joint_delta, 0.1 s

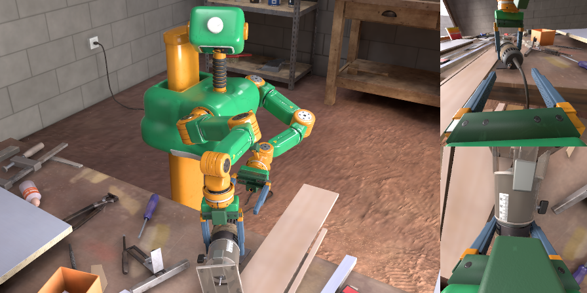R joints 111 7 91 77 75 91 159, 341 -433 31, 11 -1 -99, -89 -45 -9, 65. L joints 74 -5 -99 98 -8 -27 -94, 292 -282 46, 19 -97 -15, -98 -20 3, 80. Torso joints 572. Camera 780 -1140 772, -47 74 -49, 84 54 -1

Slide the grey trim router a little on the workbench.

R518467483545491510496490 L499506501511497496499500
